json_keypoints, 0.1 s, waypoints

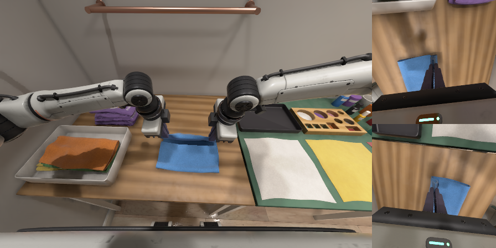R 432 -105 857, 22 7 -97, -98 4 -22, 4. L 448 85 857, 21 -9 -97, 98 -3 22, 4. Base. Head 0 50. Camera 147 0 1279, 64 0 -77, 0 -100 0
{"right": {"points": [405.5, -113.5, 974.3, 443.4, -105.3, 860.1, 420.0, -104.4, 854.9]}, "left": {"points": [422.6, 96.0, 973.8, 459.9, 84.5, 859.8, 436.6, 85.3, 854.5]}, "base": [0.0, 0.0, 0.000], "head": [0.001, 0.872]}

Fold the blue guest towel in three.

{"right": {"points": [382.8, -113.6, 972.2, 422.6, -104.5, 858.9, 403.2, -103.8, 853.9]}, "left": {"points": [400.2, 98.6, 972.1, 439.7, 86.0, 859.0, 420.3, 86.7, 854.0]}}
